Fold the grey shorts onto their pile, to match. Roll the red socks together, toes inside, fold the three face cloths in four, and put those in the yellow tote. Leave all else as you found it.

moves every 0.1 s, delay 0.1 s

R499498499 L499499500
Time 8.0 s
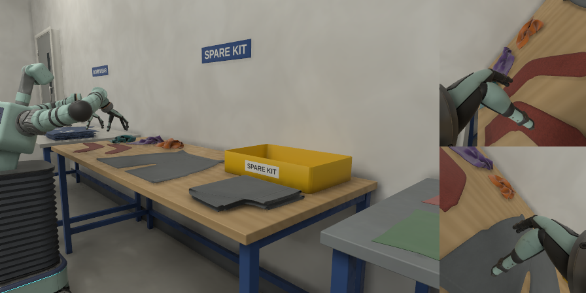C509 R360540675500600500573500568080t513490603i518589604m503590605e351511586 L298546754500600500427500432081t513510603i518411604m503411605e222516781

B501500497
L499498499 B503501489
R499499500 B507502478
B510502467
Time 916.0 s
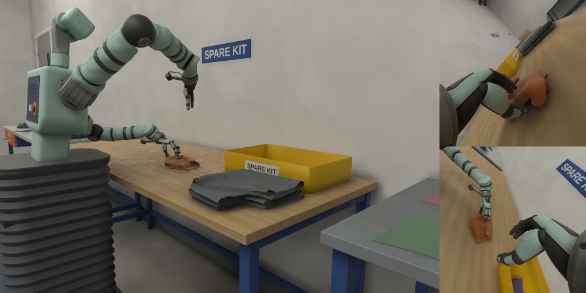C509 R466507583500600509500491600047t513510605i518569605m504569605e439449491 L438571644536590476423544547041t513488604i518434605m504434605e333543662

L493483502504493508500
L493480500504492509500
L494480498503491508500
L496482496502490507500
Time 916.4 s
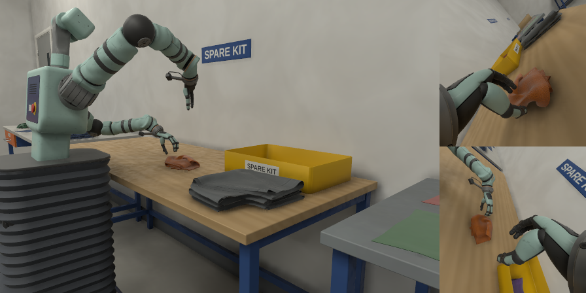C509 R466507583500600509500491600047t513510605i518569605m504569605e439449491 L435564645527595485414531540041t513488604i518434605m504434605e332537668

L497483493502488506500
L498484491502487504500
L500484488501488503500
L501485485501488504500
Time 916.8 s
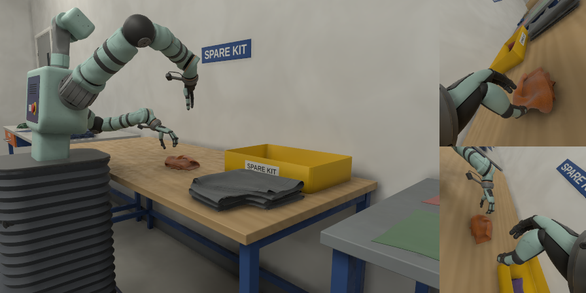C509 R466507583500600509500491600047t513510605i518569605m504569605e439449491 L435557642522597492406523524041t513488604i518434605m504434605e333534670

L502486483501487504500
L504486480501487503500
L505487478501487503500
L506487477502488503500
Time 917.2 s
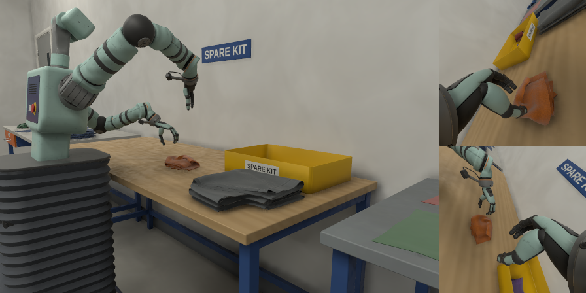C509 R466507583500600509500491600047t513510605i518569605m504569605e439449491 L436552634518598497402518505041t513488604i518434605m504434605e340534667

L505489480502490503500
L503492485501493502500
L501495492500496501500
hold
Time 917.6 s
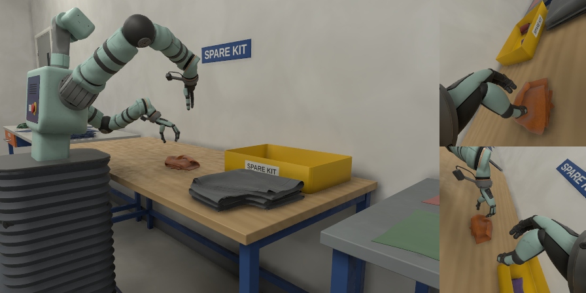C509 R467507583500600509500491600047t513510605i518569605m504569605e439449491 L439548627514599501401514492041t513488604i518434605m504434605e349533662

hold
L499499500
L498499501t500503500i500497500m500497500
L492498506t500504500i500496500m500496500
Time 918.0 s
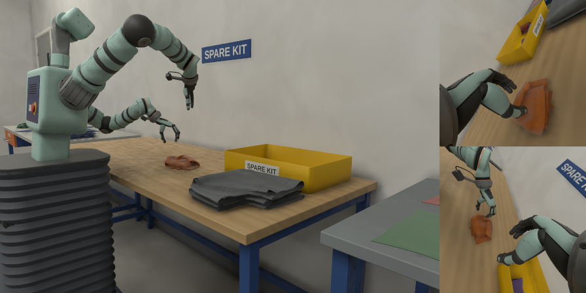C509 R466507583500600509500491600047t513510605i518569605m504569605e439449491 L439548626514599501401514492041t513488604i518434605m504434605e350533661

L484497513500499500500
L475496522500498499500
L468495527500498499500
L466496530500497500500
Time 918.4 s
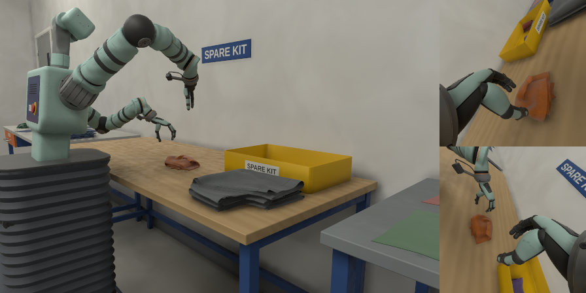C509 R467507583500600509500491600047t513510605i518569605m504569605e439449491 L433547632514599502402515490048t513491604i518430605m504430605e344534665

L466496530500497500500
L466496530500497500500
L466496530
L466496531500498500500
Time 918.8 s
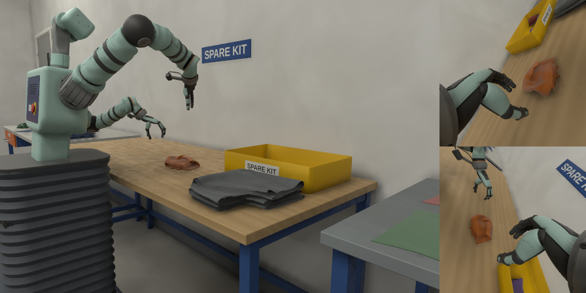C509 R466507583500600509500491600047t513510605i518569605m504569605e439449491 L416546646515599502402515486049t513491604i518430605m504430605e327533673

L466496531500497500500
L466495530500497500500e458491507
L466495530500497500500e458490504
L466496530500497500500e457487503
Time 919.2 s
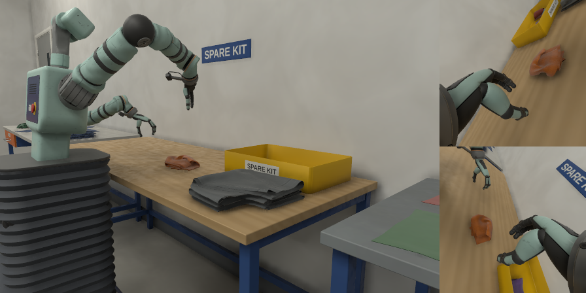C509 R466507583500600509500491600047t513510605i518569605m504569605e440449491 L402544660516599503403516482049t513491604i518430605m504430605e308529677

L466496530501497500500e458485501
L466496529501498500500
L467496529500498500500
L467496530500497500500
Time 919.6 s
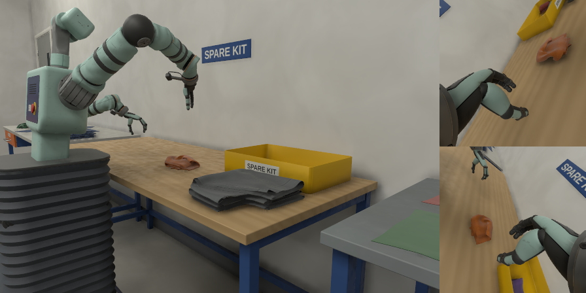C509 R466507583500600509500491600047t513510605i518569605m504569605e440449491 L387543673516599504404517479049t513491604i518430605m504430605e289523678

L468496528500497500500e465482492
L473496523500498500500e474488491
L481497516500498500500e481493493
L490498508
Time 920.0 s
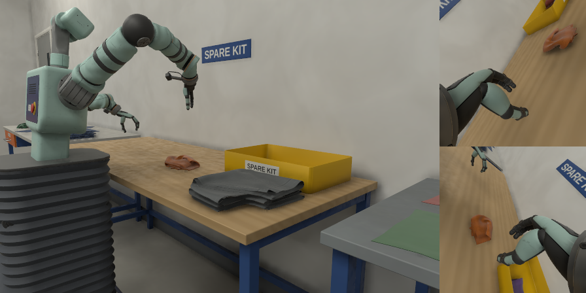C509 R466507583500600509500491600047t513510605i518569605m504569605e440449491 L375542684517598504405517475049t513491604i518430605m504430605e273515674

hold
L500499500501500500500
hold
hold
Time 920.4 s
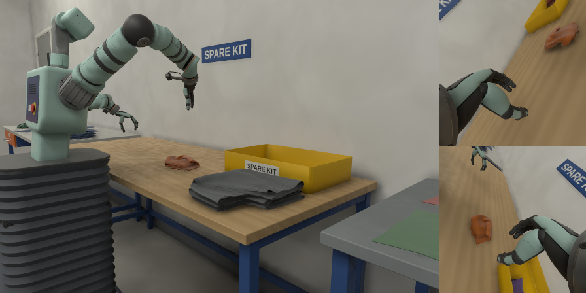C509 R466507583500600509500491600047t513510605i518569605m504569605e440449491 L373542686517598505405517475049t513491604i518430605m504430605e271514673

hold
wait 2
L500499498
hold
hold
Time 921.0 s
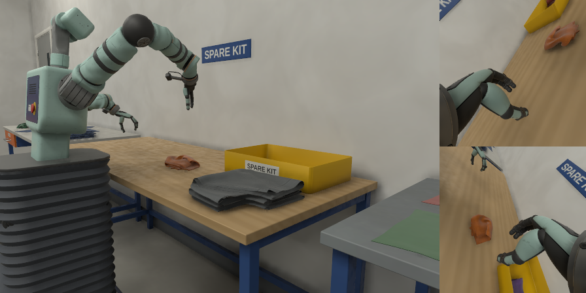C509 R466507583500600509500491600047t513510605i518569605m504569605e440449491 L373542686517598505405517475049t513491604i518430605m504430605e271514673

L499498499
hold
R500498498
R503498494500502500500
R509498486499505499500
R515498477499509499500
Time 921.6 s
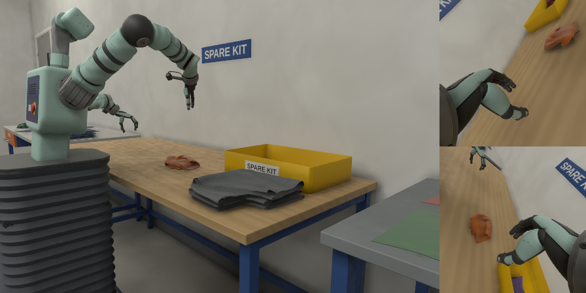C509 R467507581500600509503491600047t513510605i518569605m504569605e439449490 L373542686517598505405517475049t513491604i518430605m504430605e271514673

R520499469499512500500
R524502462498514500500
R525507459498517501500e494518473
R523514460499518503500e496524474
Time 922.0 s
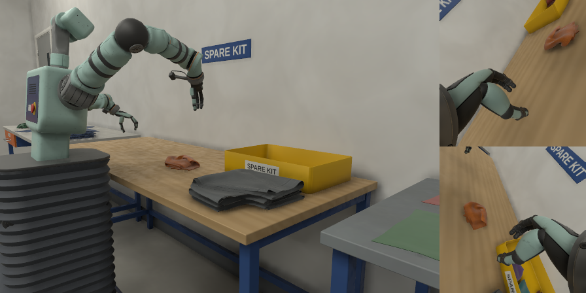C509 R477508567502600507522493597047t513510605i518569605m504569605e437454480 L373542685517598505405518475049t513491604i518430605m504430605e271514673

R520522465500518505500
R515531474500518507500e505540482
R509538488499516508500e511545491
R503542506499513508500e517547502
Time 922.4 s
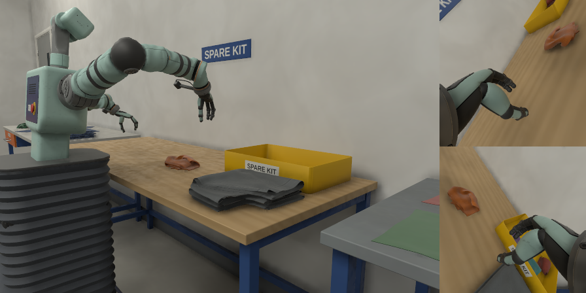C509 R485517555496600507544495589047t513510605i518569605m504569605e437469469 L373542685517598505405518475049t513491604i518430605m504430605e271514673

R497543523499510507500e522548513
R490539539498506505500e525546524
R484533551498503503500e527538534
R479525558498501500500e527530543
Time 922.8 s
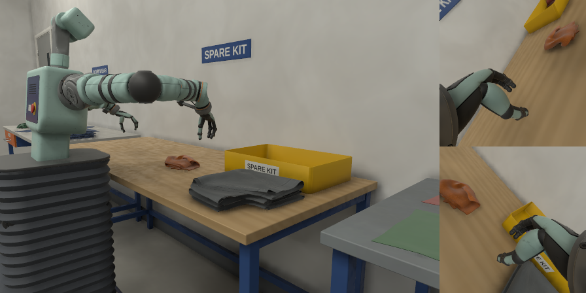C509 R483538567485599506558504582047t513510605i518569605m504569605e446489475 L373542685517598505405517475049t513491604i518430605m504430605e271514673

R476517560498499496500e525522547
R474509558499497494500e521512548
R474503552499496492500e517506546
R476499544500496492500e513501542
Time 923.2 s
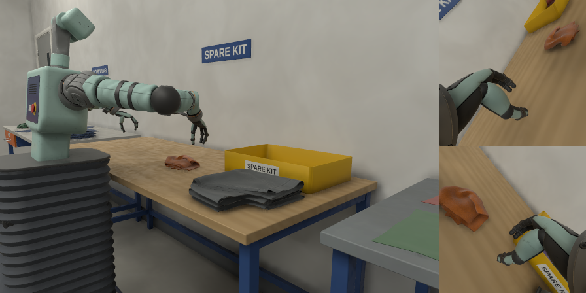C509 R473545592490599503556503583047t513510605i518569605m504569605e457499495 L373542686517598505405517475049t513491604i518430605m504430605e271514673

R479497535501497492500e509498535
R484496526501498493500e506497527
R490496516501498496500e503498518
R495497507501499498500e501500509
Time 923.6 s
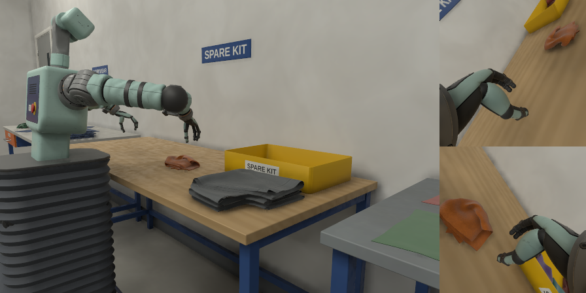C509 R465545606501600502552497585047t513510605i518569605m504569605e461498510 L373542686517598505405517475049t513491604i518430605m504430605e271514673

Re500501503
hold
hold
hold
hold
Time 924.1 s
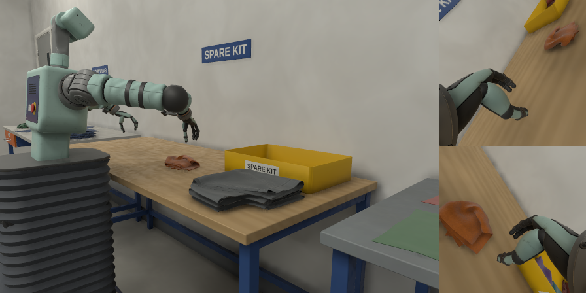C509 R465544608502600503552496585047t513510605i518569605m504569605e462498512 L373542686517598505405517475049t513491604i518430605m504430605e271514673

R498508502
R497518505
R497528508
R497534510
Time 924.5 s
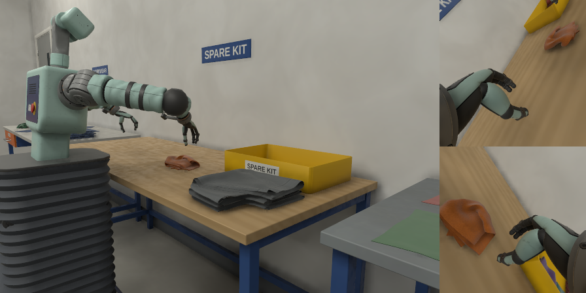C509 R464550609502600503552497585047t513510605i518569605m504569605e461501513 L373542686517598505405517475049t513491604i518430605m504430605e271514673

R496534510
R496531509
R497528507
R498524505
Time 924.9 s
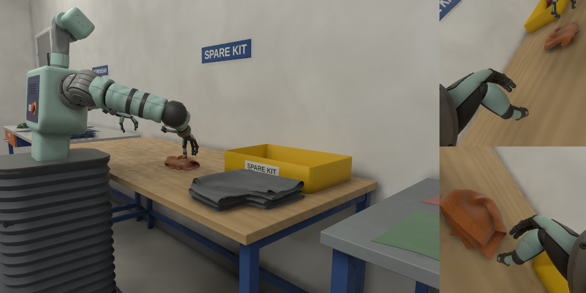C509 R463565614502600503552497585047t513510605i518569605m504569605e459511519 L373542686517598505405517475049t513491604i518430605m504430605e271514673

R498519503
R499516500500500500500
R499513499
R499511499
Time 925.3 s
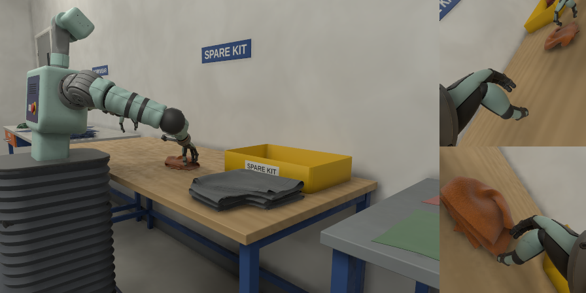C509 R462574615501600503552497585047t513510605i518569605m504569605e457517521 L373542686517598505405517475049t513491604i518430605m504430605e271514673

R500510499
R500507499
R499503499
R500501499
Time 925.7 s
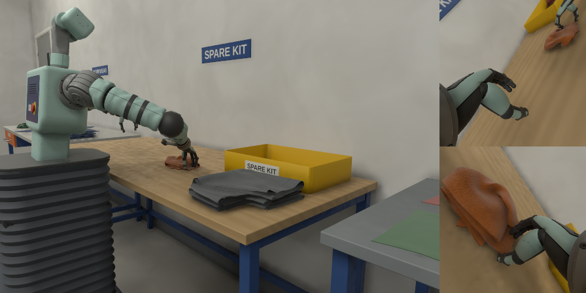C509 R462578615502600503552497585047t513510605i518569605m504569605e456520521 L373542686517598505405517475049t513491604i518430605m504430605e271514673

hold
hold
R499499499t500503499i500497500m500498500
R499499498t500506499i500495500m500495500e502497501
Rt500505500
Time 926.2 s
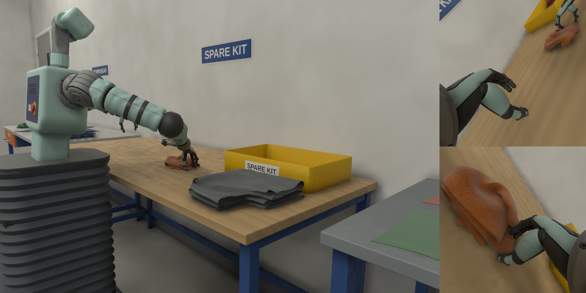C509 R462579615502600503552497585046t513510605i518569605m504569605e456520521 L373542686517598505405517475049t513491604i518430605m504430605e271514673

R499499498t500505500i500495500m500495500
Rt500504500i500495500m500495500
R499499497t500504500i500495500
Rt500504500i500495500m500496500
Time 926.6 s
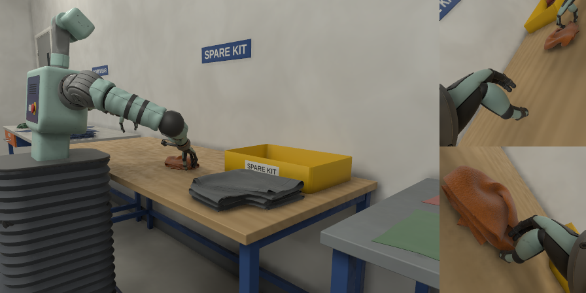C509 R462579615502600503552497585034t513516604i518563605m504563605e457519521 L373542686517598505405518475049t513491604i518430605m504430605e271514673

R499499498i500495500m500496500
R498499498t499504500i500495500m500496500
Rt499504500i500495500m500496500
R499499497t500504500i500494500m500496500
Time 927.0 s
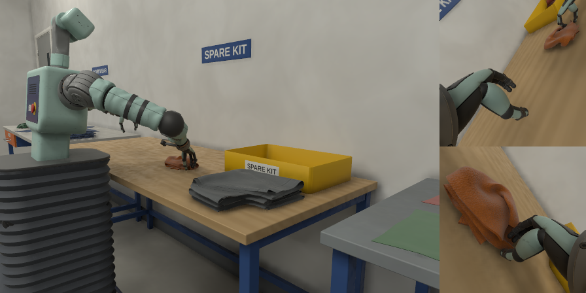C509 R462579614502600503552497585024t513521604i518557606m504557605e457519520 L373542686517598505405517475049t513491604i518430605m504430605e271514673

Rt500504500i500494500m500496500
R499499498t500504500i500494500m500496500
R499499498t500504500i500493499m500496500
R499499497t500504500i500493499m500496500
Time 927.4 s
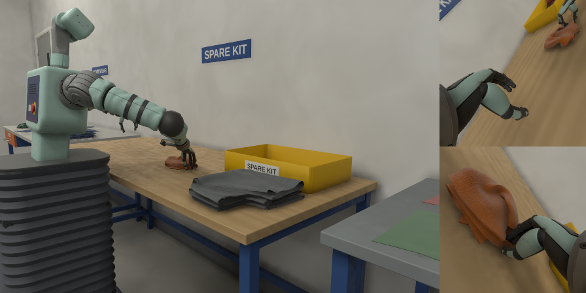C509 R461579614502600503552497585014t513525605i518552606m504553605e457519520 L373542686517598505405517475049t513491604i518430605m504430605e271514673

Rt500505500i500493499m500496500
R499499498t500505500i500494500m500495500
R499499498t500506499i500494499m500495500
R499500498t500507499i500492498m500495500
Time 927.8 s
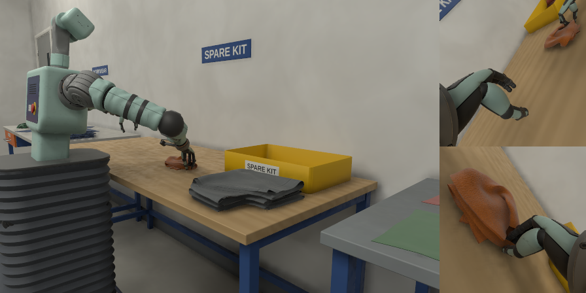C509 R461578613502600503552497585008t513527605i518548606m504548605e457519520 L373542686517598505405517475049t513491604i518430605m504430605e271514673

R499500498t500508499i500496499m500495500
Rt500503499m500495500
Rm500494499
Rm500493499
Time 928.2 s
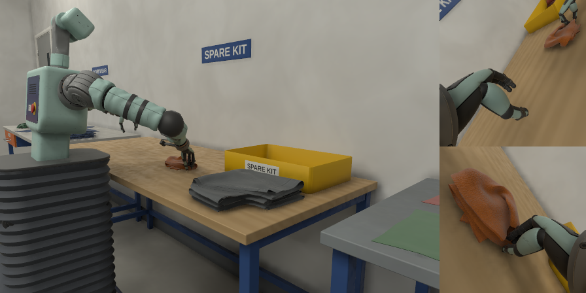C509 R461578613502600503552497585004t513528606i519546606m504544606e457519519 L373542686517598505405517475049t513491604i518430605m504430605e271514673

Rt501517495i498490496m500496497
Rt503529488i498482492m501493495
Rt505538481i497477488m501490493
hold
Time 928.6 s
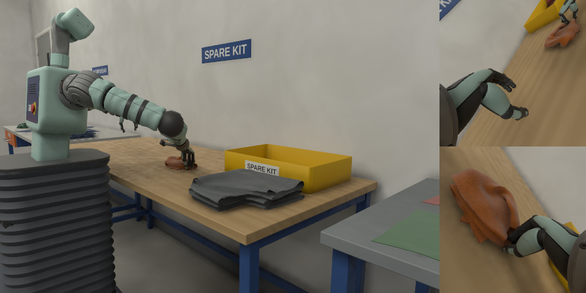C509 R461579613502600503552497585001t512529605i517543605m504542605e457519519 L373542686517598505405518475049t513491604i518430605m504430605e271514673

R499499499i499478488
R499497499
R499495499
R499492500
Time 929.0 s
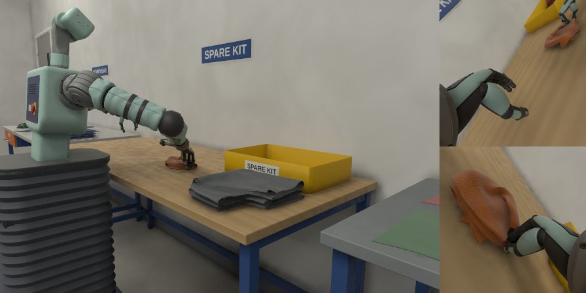C509 R461578613502600503552497585000t512530605i517543606m503542605e457519519 L373542686517598505405517475049t513491604i518430605m504430605e271514673

R499489500
R499488500t505535481
R499488500i498477488
R499489500
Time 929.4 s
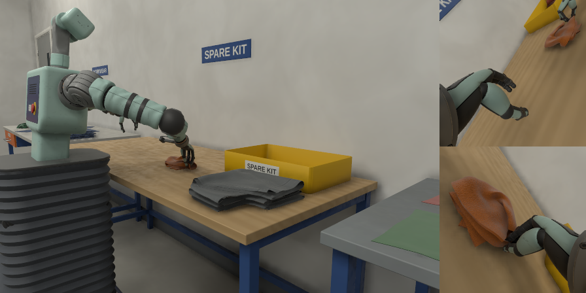C509 R461574613502600503552497585000t512530605i517543606m503542605e457518519 L373542686517598505405517475049t513491604i518430605m504430605e271514673

R499489500
R499491500t505536481
R499493500
R499495500
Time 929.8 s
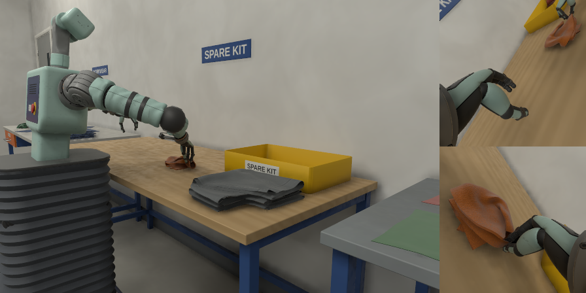C509 R460571614502600503552497585000t512530605i518543606m503542605e458516519 L373542686517598505405517475049t513491604i518430605m504430605e271514673

Rm501488493
hold
hold
R498493501500498500500
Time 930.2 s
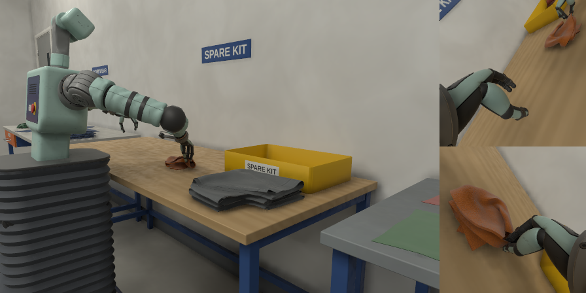C509 R460570614502600503552497585000t513530605i518543606m505542605e458515519 L373542686517598505405517475049t513491604i518430605m504430605e271514673

R496487503500496500500
R494482505500495500500
R493478507500493500500
R491478508500492500500
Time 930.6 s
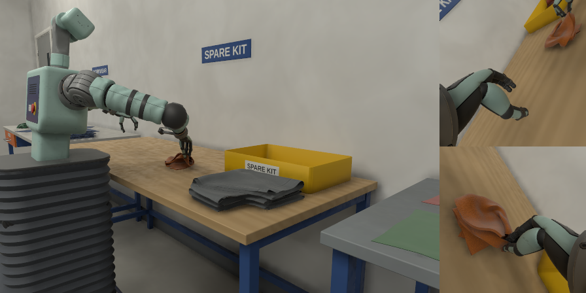C509 R458564616502600503547497588000t513530605i518543606m505542605e459513520 L373542686517598505405517475049t513491604i518430605m504430605e271514673

R490479509500492500500
R490480509500492500500
R490482510500491500500
R489485511500490500500
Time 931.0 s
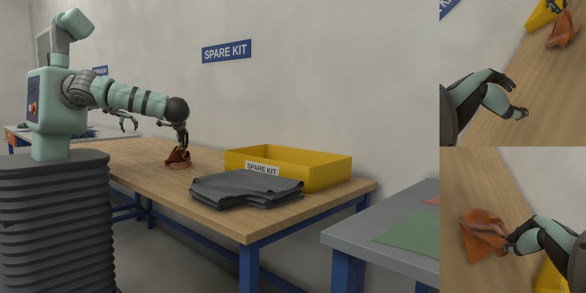C509 R454556620502600503535497594000t513530605i518543606m505542605e461508524 L373542686517598505405517475049t513491604i518430605m504430605e271514673

R488487511500489500500
R488487511501488499500
R487487513501487498500
R486489514500487498500
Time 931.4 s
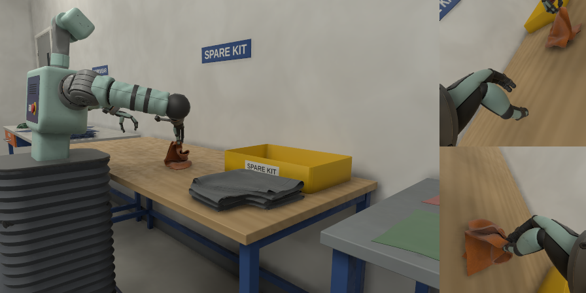C509 R449550626502600503518496598000t513530605i518543606m505542605e461505528 L373542686517598505405517475049t513491604i518430605m504430605e271514673

R485489514500487499500
R485490514500487499500
R485491514500487499500
R485493514500488499500
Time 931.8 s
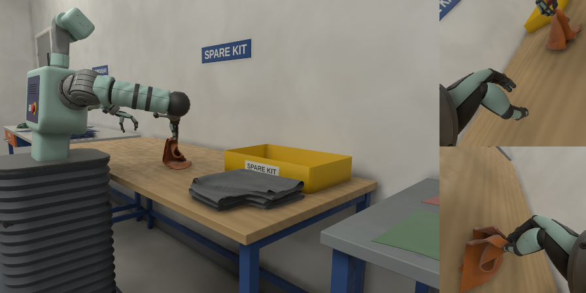C509 R443547633504600503498497600000t513530605i518543606m505542605e460503535 L373542686517598505405517475049t513491604i518430605m504430605e271514673

R485494514500488498500
R485496514500487498500
R484498515500487498500
R483501514499487498500
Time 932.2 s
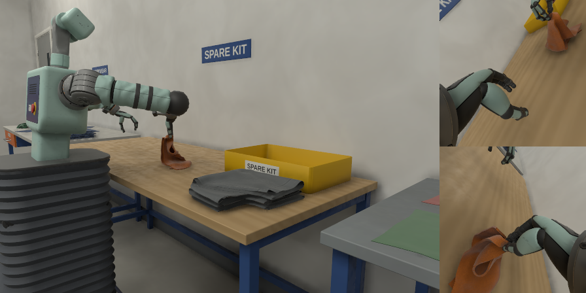C509 R436545640506600504479498598000t513530605i518543606m505542605e459502543 L373542686517598505405517475049t513491604i518430605m504430605e271514673

R483502514499488497500
R483504514499488497500
R482506514499487497500
R482508514499487497500
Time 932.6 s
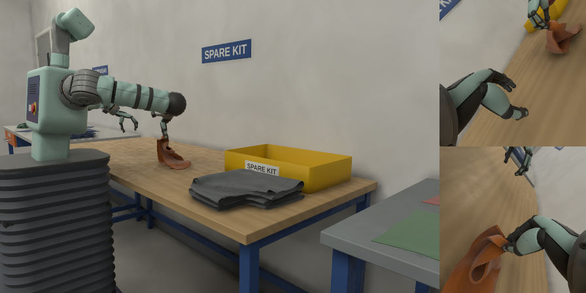C509 R429547647509600503460501592000t514530605i518543606m505542605e455503553 L373542686517598505405517475049t513491604i518430605m504430605e271514673

R482508514499488497500
R483509513499488497500
R484510512499488497500
R485510511499489497500
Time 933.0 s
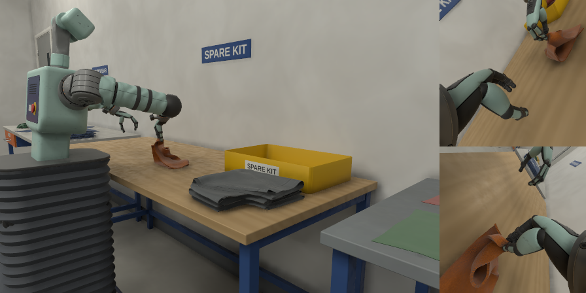C509 R422551652513599503446504584000t514530605i518543606m505541605e449505562 L373542686517598505405517475049t513491604i518430605m504430605e271514673

R486510509499491497500
R487512509499493496500
R487514508499494496500
R487515508499495497500
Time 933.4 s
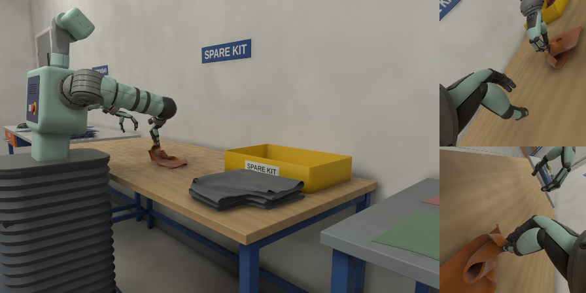C509 R416558658518598503434510574000t514530605i518543606m505541605e443508570 L373542686517598505405517475049t513491604i518430605m504430605e271514673

R487517507499495497500
R488519506499495496500
R489519505499496496500
R491515504500496497500
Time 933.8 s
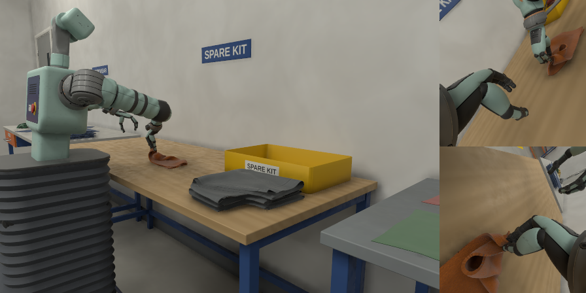C509 R410566662523597502429515569000t514530605i518543606m505541605e436511575 L373542686517598505405517475049t513491604i518430605m504430605e271514673

R493511502500497498500
R497505500
R499500499
hold
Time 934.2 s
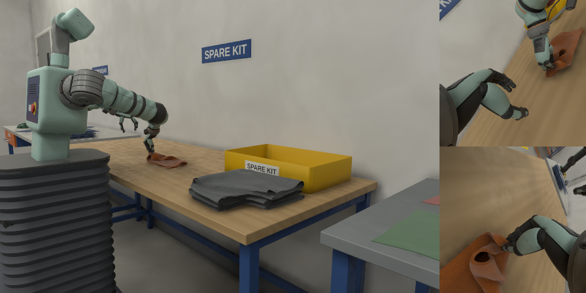C509 R408571663525597502427517566000t514530605i518543606m505541605e432514578 L373542686517598505405517475049t513491604i518430605m504430605e271514673

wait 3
R501498498
hold
R500498498
hold
hold
R499499499t503532484i498481490m499492495
Rt500512495i499498498m499506500
